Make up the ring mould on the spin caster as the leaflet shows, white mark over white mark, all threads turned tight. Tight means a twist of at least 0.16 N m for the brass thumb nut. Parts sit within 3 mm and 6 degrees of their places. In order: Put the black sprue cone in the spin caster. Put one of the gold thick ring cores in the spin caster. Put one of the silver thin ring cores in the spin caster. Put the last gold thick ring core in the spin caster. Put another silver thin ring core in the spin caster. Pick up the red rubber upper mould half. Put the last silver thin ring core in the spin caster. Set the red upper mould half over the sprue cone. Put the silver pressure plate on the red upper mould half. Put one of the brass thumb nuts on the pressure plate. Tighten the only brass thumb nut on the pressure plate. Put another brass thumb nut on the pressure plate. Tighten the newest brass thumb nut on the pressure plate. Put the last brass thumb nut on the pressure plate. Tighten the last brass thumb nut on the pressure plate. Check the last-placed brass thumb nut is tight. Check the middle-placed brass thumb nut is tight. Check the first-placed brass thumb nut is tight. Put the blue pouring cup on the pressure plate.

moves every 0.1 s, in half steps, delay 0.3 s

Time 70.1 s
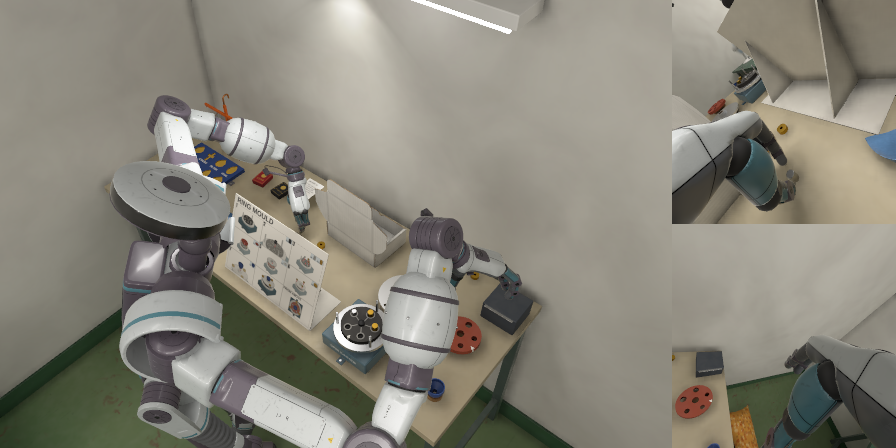C545 R575771467500600500600500508119t521486652i530630654m506630655e513782378 L455892640500600500466500594014t521466653i523417655m508446593e358777651

L502510501
hold
hold
Lt500499500i500501500
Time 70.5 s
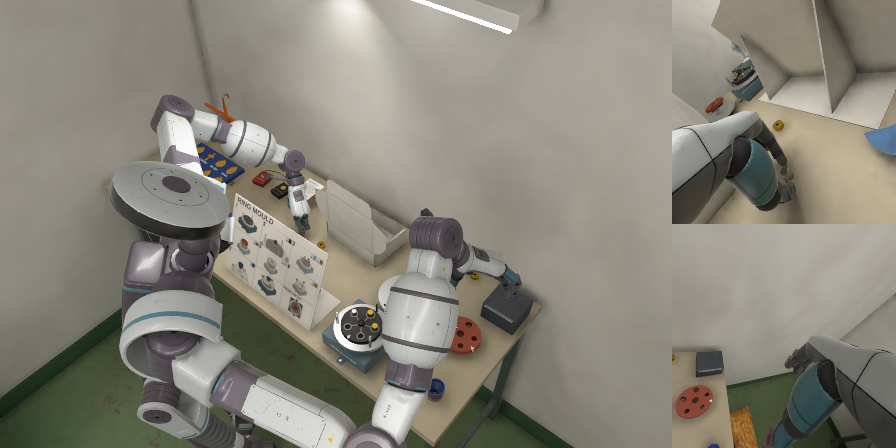C545 R575771467500600500600500508119t521486652i530630654m506630655e513782378 L455896640500600500467500594014t521466653i523417655m508446593e360777652

Lt500496500i500504500
hold
Lt500497500i500505500
Lt500497500i501505500
